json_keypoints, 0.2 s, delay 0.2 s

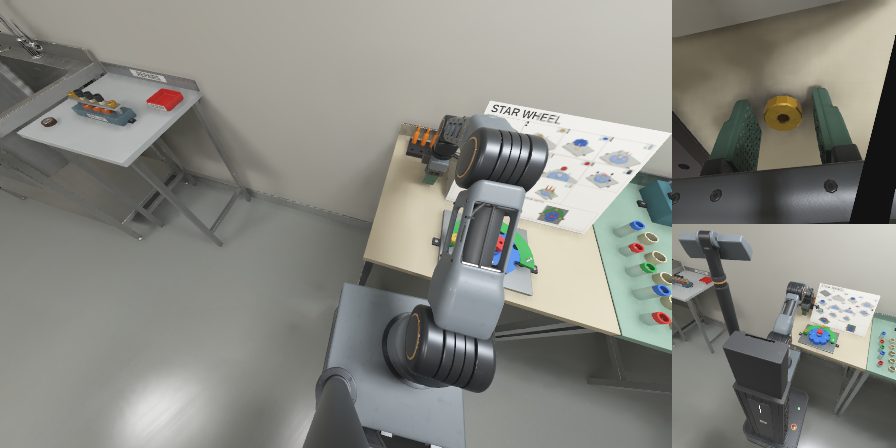R 617 -30 21, 0 0 -100, -99 12 0, 45. Base. Head 12 60. Camera 5 180 638, 49 10 -87, 21 -98 0
{"arm": {"points": [617.5, -29.9, 141.1, 649.8, -33.7, 21.1, 585.1, -26.1, 21.1]}, "base": [0.0, 0.0, 0.000], "head": [0.210, 1.049]}

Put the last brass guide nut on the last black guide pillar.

{"arm": {"points": [617.6, -29.9, 140.9, 629.9, -31.3, 20.9, 605.0, -28.4, 20.9]}}
